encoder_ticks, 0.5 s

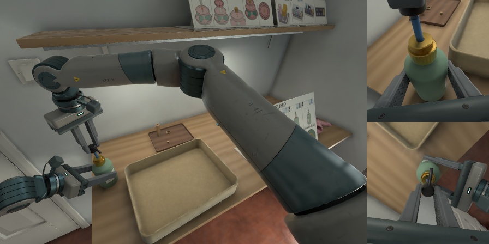R joints 107 -8 -95 75 -76 83 37, 574 205 213, 8 7 -99, -72 70 -1, 25. L joints 71 68 -93 128 -140 28 -142, 580 198 65, 57 -59 -58, -71 -70 0, 71. Torso joints 626. Head -14 36. Camera 140 -18 587, 78 -20 -59, -24 -97 0
3260,1954,969,2901,1179,2989,2465,25,2853,2818,988,3506,459,2368,428,71,626,1889,2457

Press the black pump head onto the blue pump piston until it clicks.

3247,1961,966,2913,1167,2973,2454,17,2854,2818,988,3506,460,2368,428,61,626,1891,2457
